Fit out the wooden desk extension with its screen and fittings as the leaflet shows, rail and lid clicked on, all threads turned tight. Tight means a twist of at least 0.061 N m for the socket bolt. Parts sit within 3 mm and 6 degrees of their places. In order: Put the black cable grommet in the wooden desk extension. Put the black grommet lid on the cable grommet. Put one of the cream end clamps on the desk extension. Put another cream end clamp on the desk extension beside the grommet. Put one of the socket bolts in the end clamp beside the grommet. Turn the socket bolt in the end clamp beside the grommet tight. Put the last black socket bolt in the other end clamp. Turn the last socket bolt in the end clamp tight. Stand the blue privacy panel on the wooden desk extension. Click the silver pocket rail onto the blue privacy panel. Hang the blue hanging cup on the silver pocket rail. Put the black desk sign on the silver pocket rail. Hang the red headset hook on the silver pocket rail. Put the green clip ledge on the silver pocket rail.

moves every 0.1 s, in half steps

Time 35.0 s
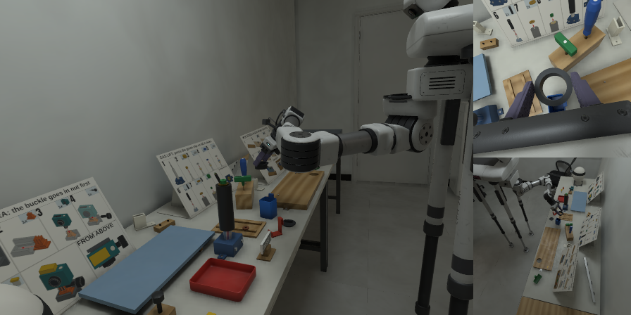C513 R518572540447576537557499582060e535540429

R575532601
R574532599500502500500
R574532599500506500500
R575532601502512499500
R577532603502520499500
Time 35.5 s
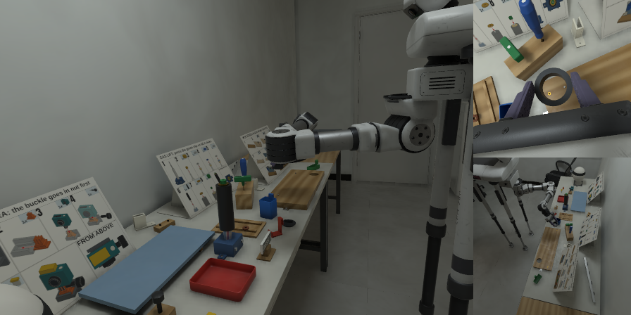C513 R539581568449577539560499580060e529542462

R577530603500524500500
R575530601500524500500
R577532603500526500500e519512593
R577532603500528500500e524512590
R577532603501528502500e529514586
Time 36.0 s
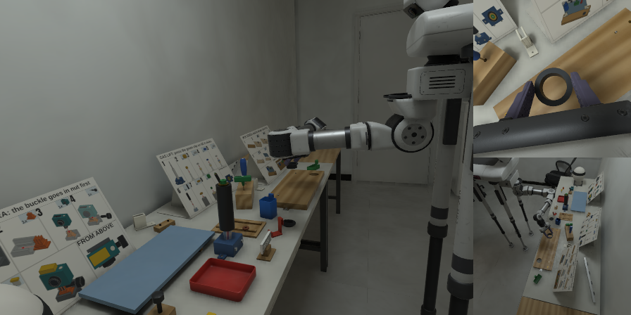C513 R562591598461577550579500562060e534546490

R577532603503528501500e535516585
R578530602502528499500e541510586
R577530600502528499500
R575530601500526500500
R575532601500526500500
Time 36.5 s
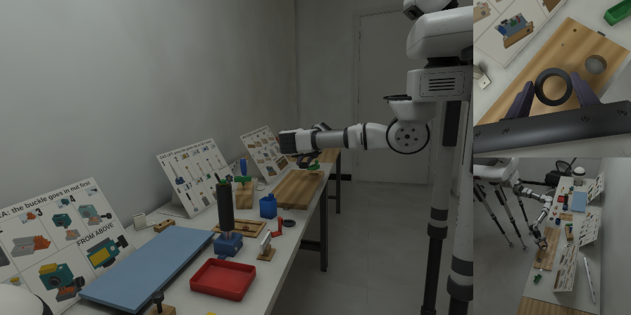C513 R581598623473577558590499543060e546550513

R575534601503524501500
R570536597503522501500
R555542574502518499500
R534542547502512499500
R515526522
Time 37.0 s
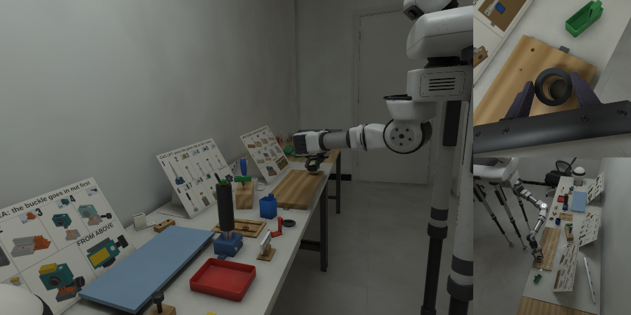C513 R599610645484577562597499526060e562555529

R503508508
hold
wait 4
R497500499
hold
R498500501
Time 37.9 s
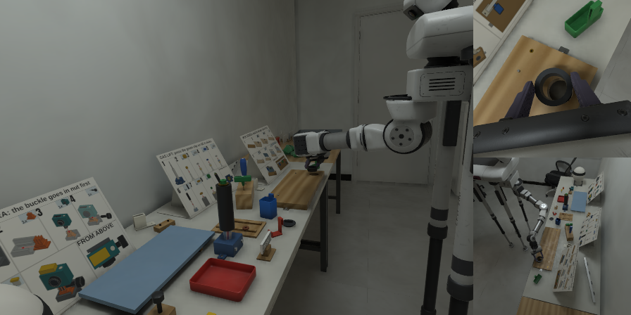C513 R598610645484576562597499526060e563556530

hold
hold
R505508497
R511518495
R511520495
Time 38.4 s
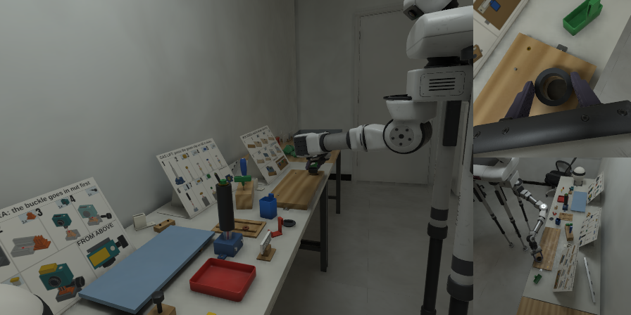C513 R600613644484576562597499526060e563557530

R508516497
R504510499
R502506499
R500506500499498498500
R500506500
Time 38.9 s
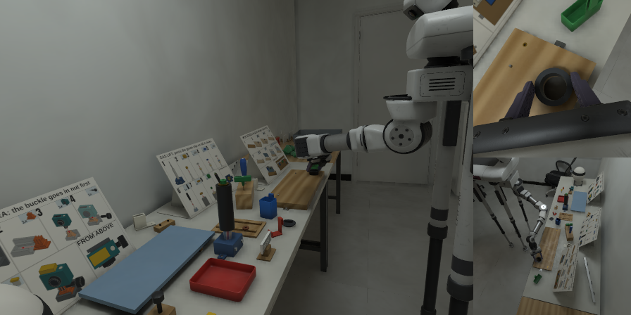C513 R600615644484577562596498527060e564558530

R500506500500500500500
R500506500
R500506500
R500506500
hold
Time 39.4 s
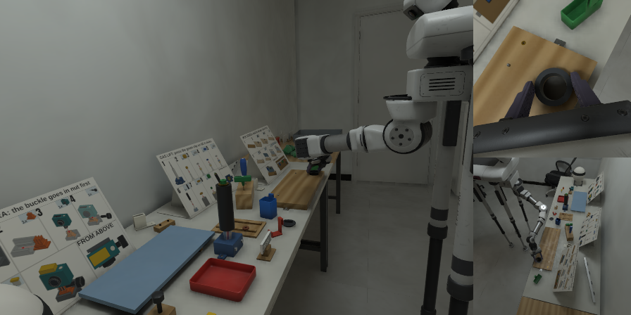C513 R600617644484577562596499527060e564559530

hold
hold
R500506500
R500510500
R500510500
R500508500
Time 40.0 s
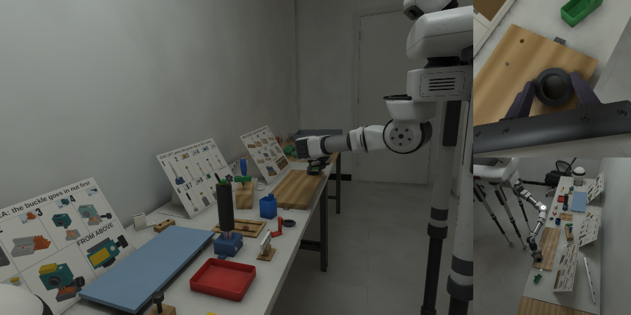C513 R600619644484577562596499527060e564560530

R500506500
hold
hold
R500500500500500500514
hold
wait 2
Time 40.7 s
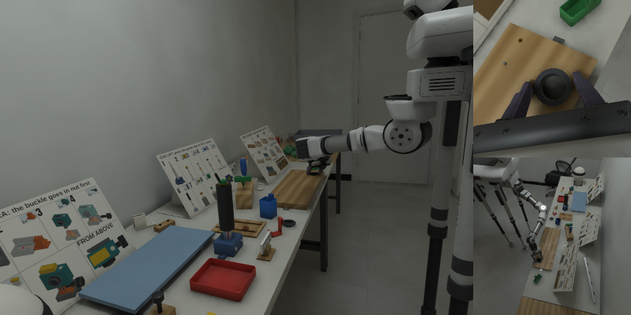C513 R601619644484577562596498527073e564561530

hold
hold
R498498497
R499478481500498500500
R496458459497496499460e468474478
R480460427494490499460e452476460
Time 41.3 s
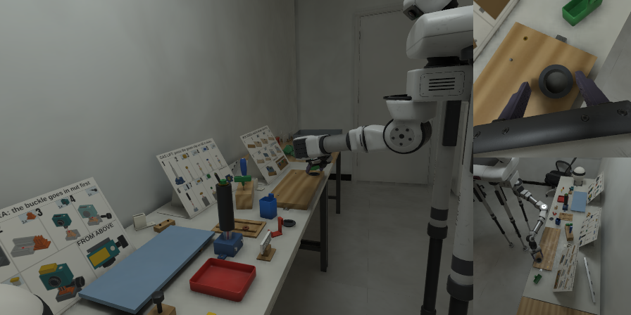C513 R600615640483577561596499528074e561558527

R462474398493482497460e439486442
R453488384491476497463e438492433
R449492382489474495500e445496433
R449496382488472493500e446496428
R448498380488472493500e452500426
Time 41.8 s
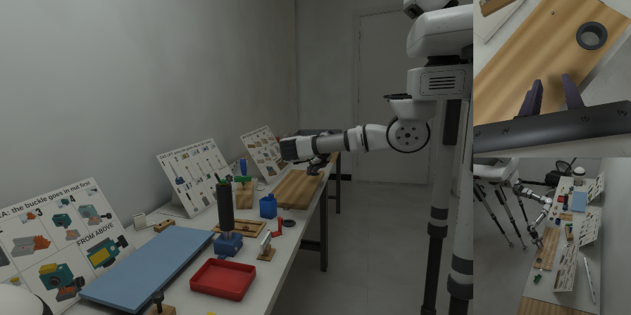C513 R589610613475581553589498545033e545556510

R448498380488470493500e459502424
R451498381488470493500
R451500381487470492500
R450500379487468492500
R450498379489468491500
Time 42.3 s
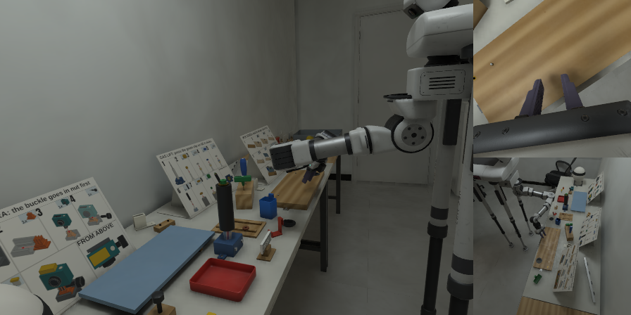C513 R575610582469588537574498567030e535557487

R451498381491468490500
R451498381491468490500
R453498380491470490500
R454496382491470490500
R452496383492470488500
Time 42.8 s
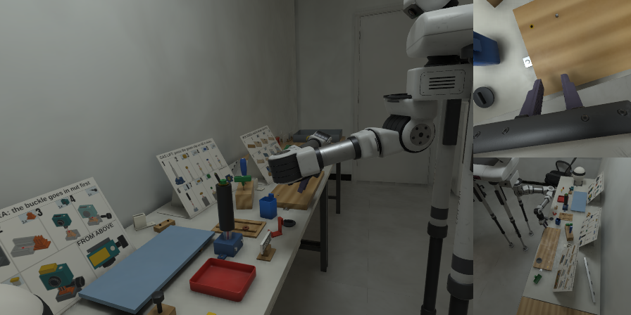C513 R560609547469593519550499587030e531558458

R452498383494472487500
R452500383495472489500
R452502383495474489500
R452506390496476491500
R460522419496482493500
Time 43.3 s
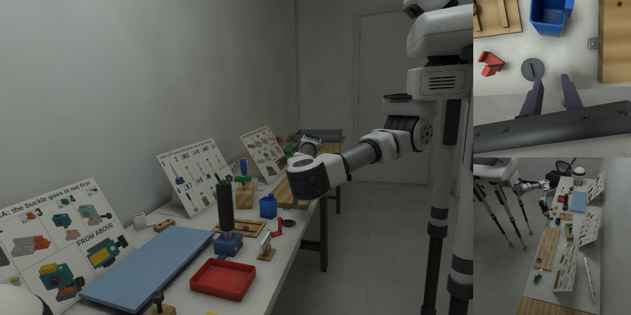C513 R547609516475596508527498596030e540557422

R472534451497490495500
R485526478
R496508493500498500500
hold
hold
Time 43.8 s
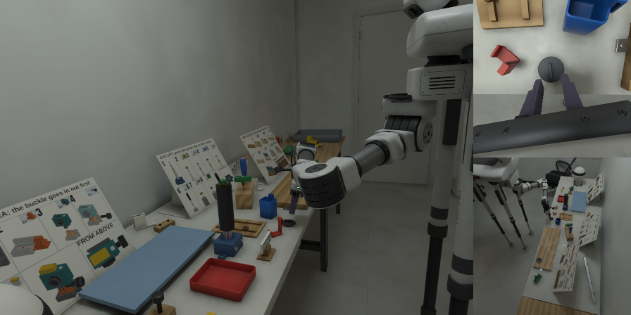C513 R543614509477597506522499598030e544558415

R493512500500510500500
R486526500500520500500
R486534500500524500500
R487536502500522500500
R489532502500514500500
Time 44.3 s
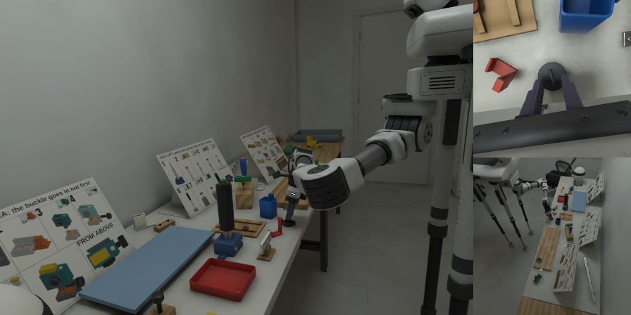C513 R540620509478597509537499593030e545558413

R494524502
R498512501
R500504500
hold
R500500500500500500470
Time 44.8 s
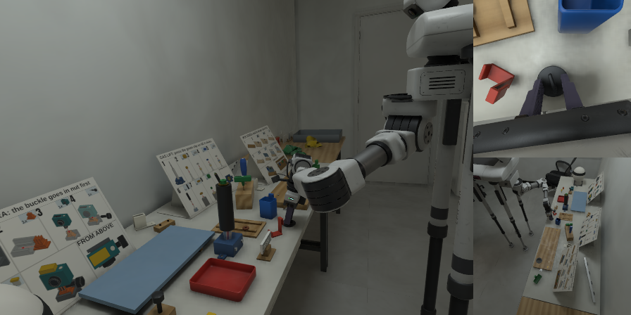C513 R539624510478597510539499592030e546559413

hold
hold
hold
hold
hold
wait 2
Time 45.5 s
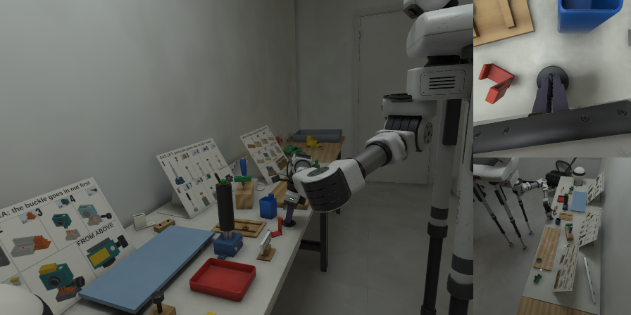C513 R539624510478597510539499592005e546559413

R506476515
R515452533
R528452566
R540464596
R546474611
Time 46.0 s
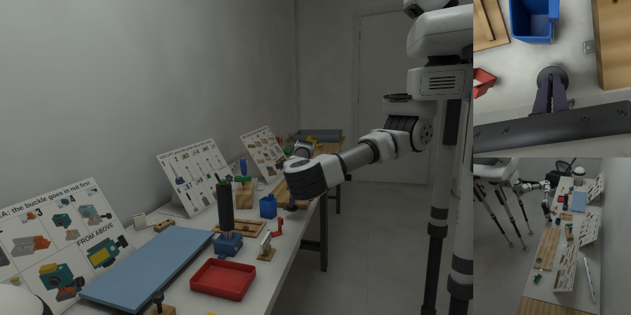C513 R546614526478597510539499592005e538558428

R548478615
R550482613500502500500
R550488613500506500500
R549492616500522500500
R551494618503540501500
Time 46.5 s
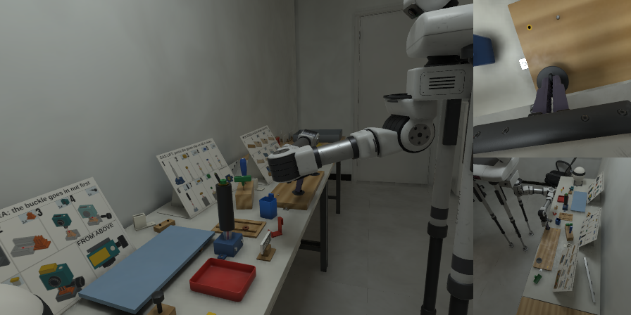C513 R560610557480597511549500587005e531558466

R551496618503552501500
R551498618503556501500e518492601
R551500618503558501500e526496599
R551500618502562499500
R551500618502564499500
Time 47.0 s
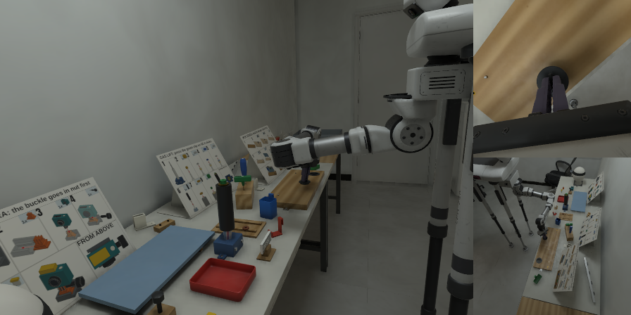C513 R575610589489597520587499550005e537555494

R551500618503564501500
R551500618503564501500
R551498618503564501500
R551498618503562501500
R551498618503560501500
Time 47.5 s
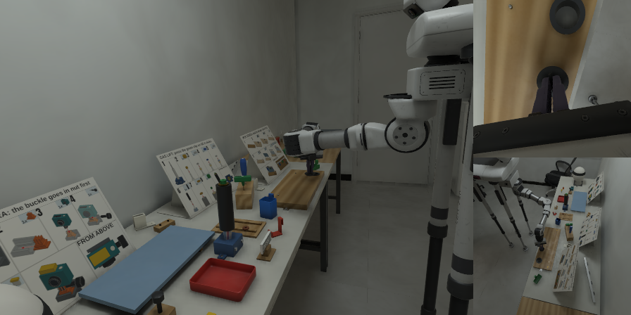C513 R590609620502597523600499494005e552552520

R549500616503558501500
R546502611503552501500
R534516586503538501500
R521528556503526501500
R506522527
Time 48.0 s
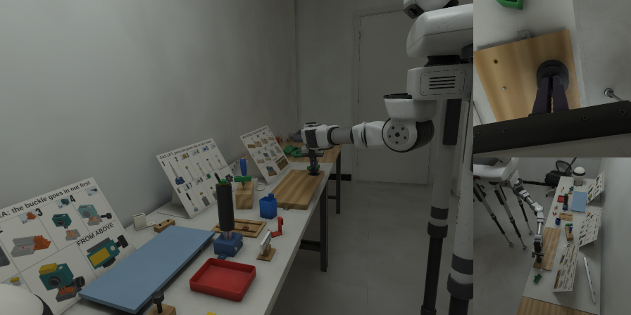C513 R601613642511597522591498459005e577552540

R497508509503504501500
R496502501
hold
hold
hold
R500506500
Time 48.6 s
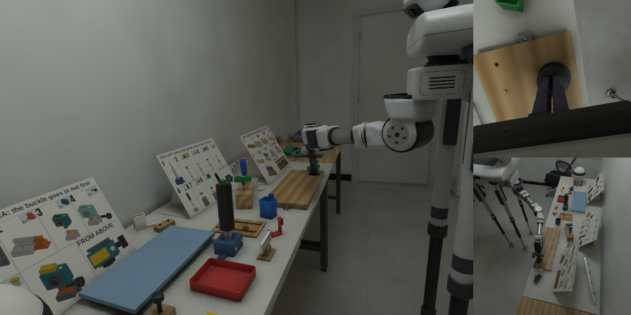C513 R601614643511597522591499459005e578552540

R503512501
R504512499
R502506499
R500504500
R498506501
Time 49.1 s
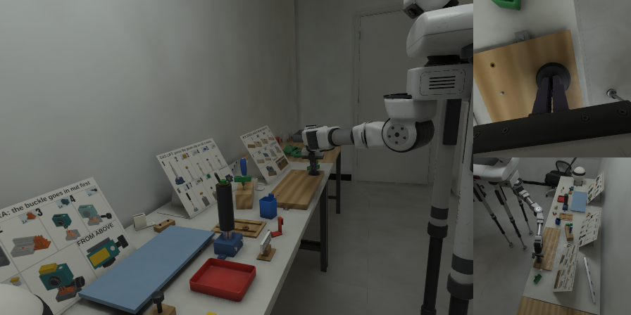C513 R601616643511597522591499459005e578553540

R500506500
R500506500
R500506500
R500506500
hold
hold
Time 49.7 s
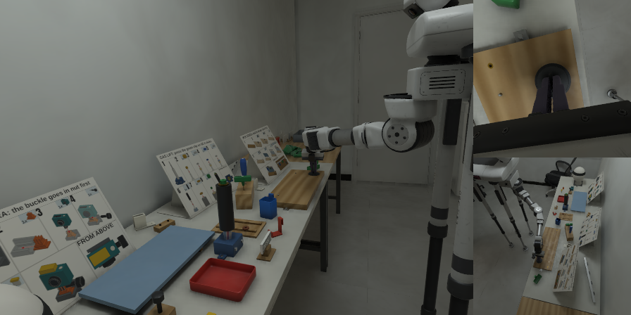C513 R601618643511597522591499459005e579554540

R500508500
R500512500
R500516500
R500518500498500501500
R500520500
R500522500
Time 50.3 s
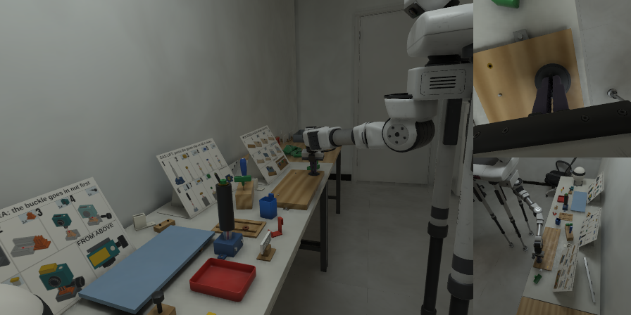C513 R601618643511597522591499459005e579554541

hold
hold
R500516500
R500510500
R500506500
R500502500
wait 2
R500502500500500500514
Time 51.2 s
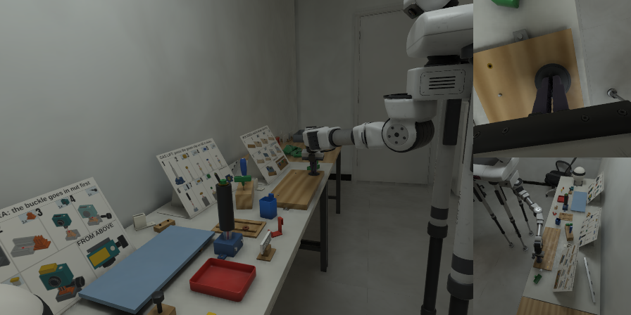C513 R601618643511597522591499459005e579554541

hold
hold
hold
hold
hold
R493486497
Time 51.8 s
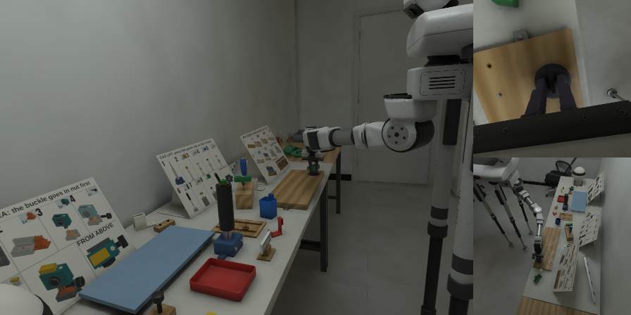C513 R601618643511597522591499459019e579554541

R484462491500496500500
R459450482503484501531
R424458469506466498500
R395474462508452497500e415502439
R387484461511444498500
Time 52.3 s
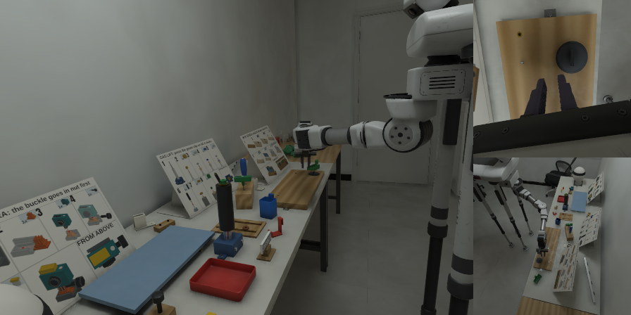C513 R586608637505596528598500480027e564551532

R388488462511442498500
R389490464510440500500
R389490464510440500500
R391492463509440503500
R387492461509440503500
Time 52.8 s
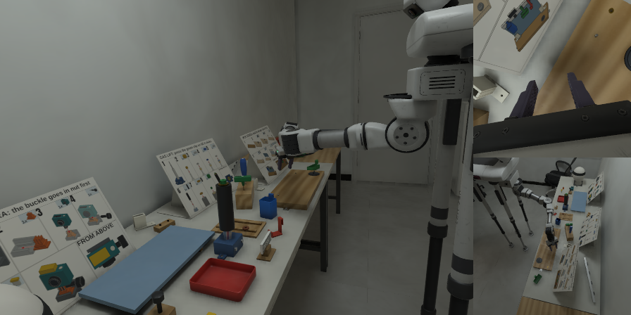C513 R555606627487593535594499535050e549551516

R387492461509440506500
R384494460509442506500
R384498460507444507500
R397508468504454507500
R424524484503470505500
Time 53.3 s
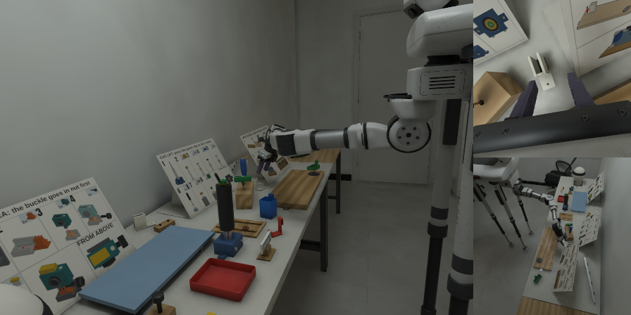C513 R525605617466589530564499577050e543550509

R456526496502484503500
R481514501
hold
hold
hold
hold
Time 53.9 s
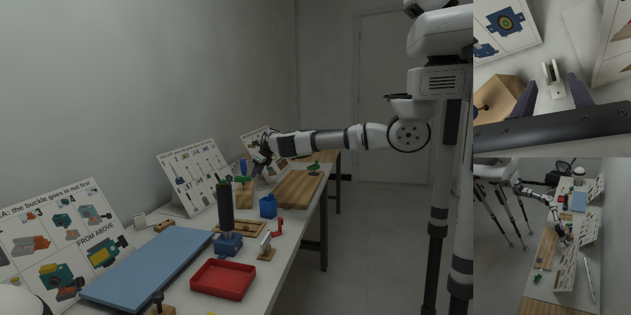C513 R519608617462588528558499581050e544551510

R493514504500498500500
R487528509500496500500
R485536510500494500500
R485536510
R487532509500498500500
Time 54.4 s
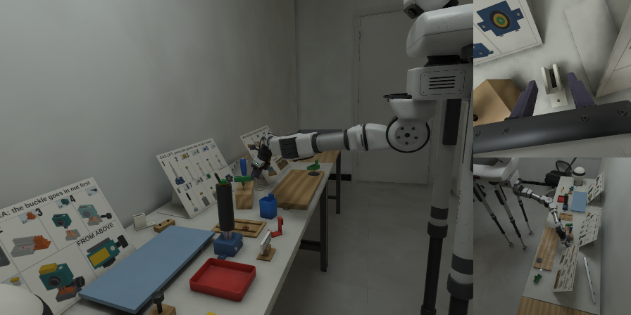C513 R516614619462588527556499583050e547554513

R488524508
R492512503
hold
R500500500
R500500500500500500460
R500500500500500500460
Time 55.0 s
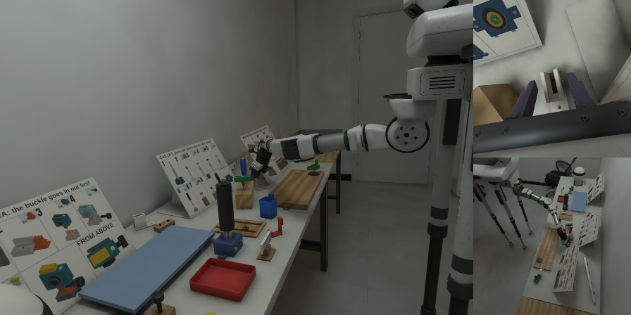C513 R514618620462588526555499583050e549556515

R500500500500500500460
hold
R500500500500500500460
hold
hold
hold
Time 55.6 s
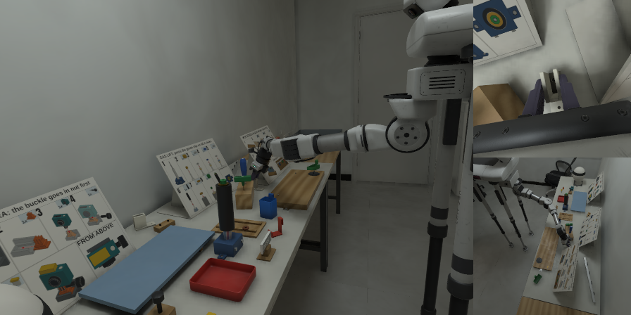C513 R514618620462588526555499583024e549556515

R503474498500504500500
R504444492500512500500
R514418481500530500500
R523408470499546498500
R529408461499556498500
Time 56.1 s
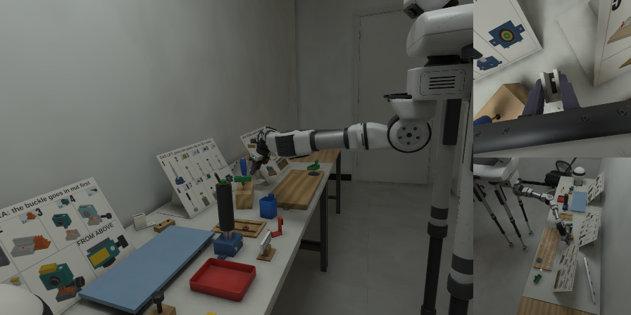C513 R516606617466588532568499574024e541549505

R534418453500558500500
R541438443500558500500
R546458433499560498500
R549478426501560497500e476516410
R551496422501560497500
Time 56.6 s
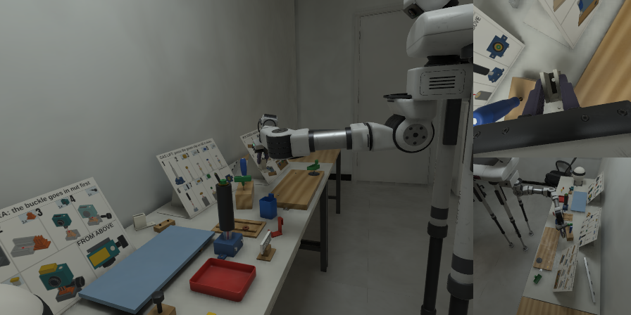C513 R526588602486588546596500528024e532546482

R554516423499560498500
R554534423499560498500
R550556428499558498500
R542572438499556498500
R530574458499542498500
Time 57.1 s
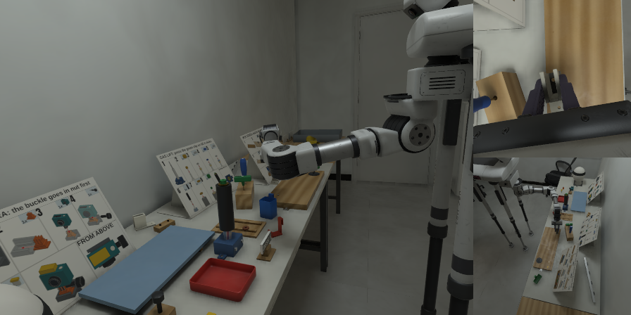C513 R539597582512588546597500475024e531556463

R518564476500526500500
R507536488500512500500
R502512496
hold
hold
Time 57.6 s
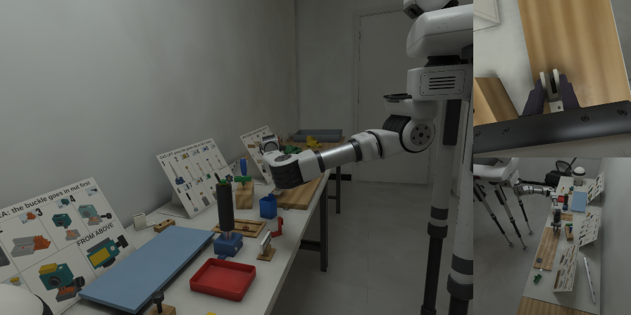C513 R543607577520588543591500459024e532561460

R494504487
R487506477
R486508476
R492510481
R496508491
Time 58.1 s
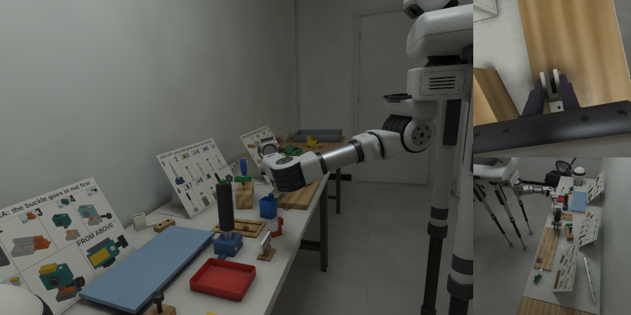C513 R540609572520588543591500459024e532562456

R498504497
R499504498
R500506500
R500506500
R500504500
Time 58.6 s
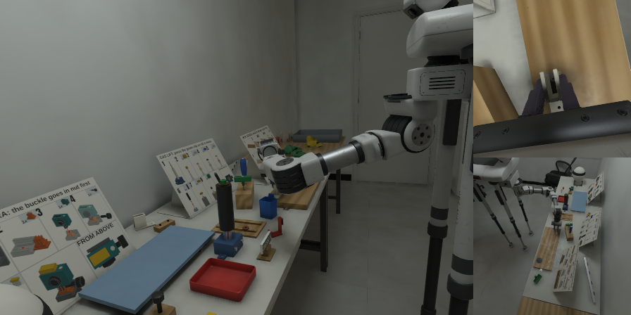C513 R540611572520588543591500459024e533563455

R500504500
R500506500
hold
hold
hold
R500500500500500500514
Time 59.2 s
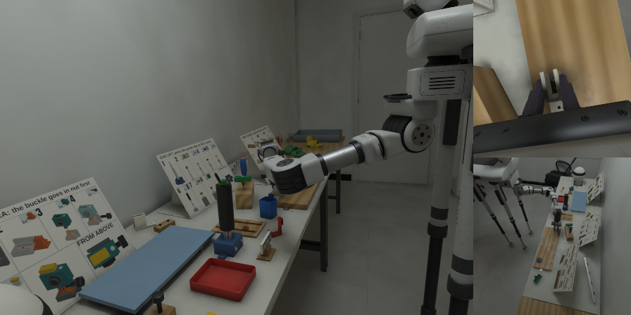C513 R540612572520588543591500459024e533564455

hold
hold
hold
hold
hold
R498486497
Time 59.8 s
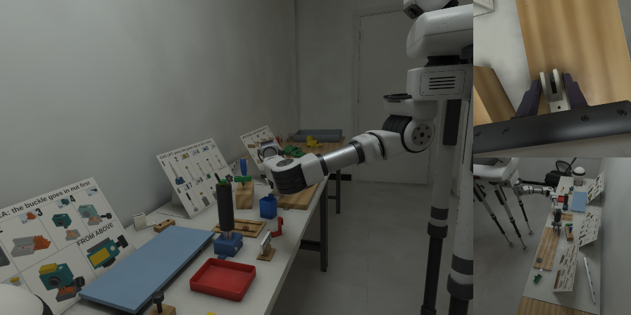C513 R540612572520588543591500459038e533564455

R495462489
R484442470500496500500e497480471
R470434445500492500500
R457440425500486500500
R449452414500480500500
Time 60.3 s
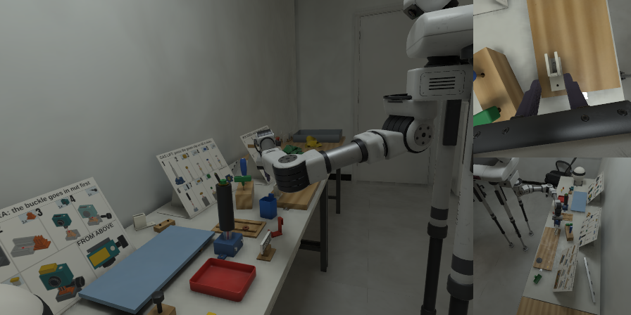C513 R534598561517588544593500464038e533558445

R448462409500476500500
R446468406500474500500
R445470404499474498500
R445472404499474498500e533494424
R443474405500474500500
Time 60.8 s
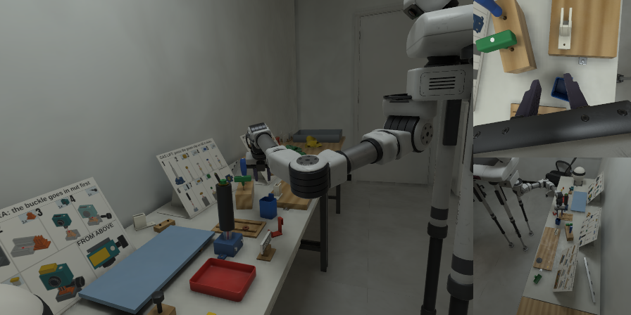C513 R519589535506588547599500488038e540554422

R445474407500476500500
R452476414497480499500
R460480430498484501500
R473488456500490500500
R488496482
